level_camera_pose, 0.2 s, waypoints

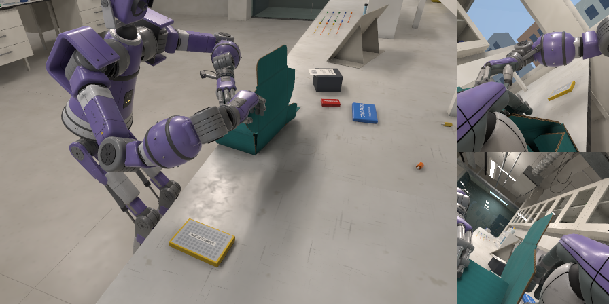R 57 408 808, 39 72 57, 41 -69 59, 13, tips 15 33 124, 22 61 125, 4 61 125, -12 61 122. L -24 482 963, 4 86 -51, -7 52 85, 96, tips 15 12 123, 21 -106 124, 4 -106 125, -12 -108 121. Base. Camera 1479, -1 55 83, 100 2 0
R514602452539572557541431559013t500500500i500500500m500500500r500500500 L494620491504586449493552585096t500500500i500500500m500500500r500500500 B500500500

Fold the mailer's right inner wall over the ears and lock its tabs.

L494623491504589455493545589096r500501501
